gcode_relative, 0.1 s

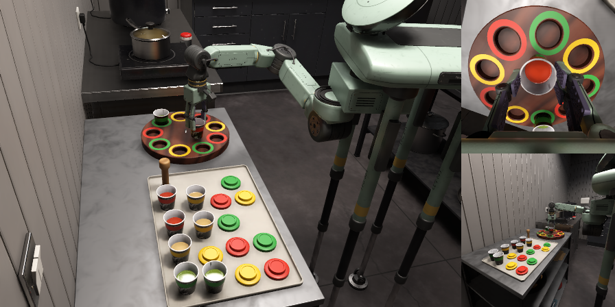R 664 -157 911, 1 0 -100, 71 70 1, 51. Base. Camera 626 1120 1657, -6 -82 -57, -100 4 5

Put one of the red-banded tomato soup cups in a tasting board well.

G91 G1 X-1.4 Y-23.6 Z0.6 A-0.5 B0.2 C-0.8 S46.3
